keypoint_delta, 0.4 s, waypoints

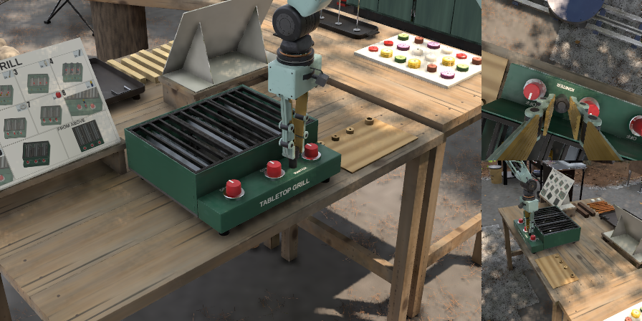R 122 896 1571, 0 100 0, -62 0 -79, 30. Base. Camera 1043, -1 51 86, 100 2 0

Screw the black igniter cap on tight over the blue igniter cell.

R499498501489500464511500533 B500500500
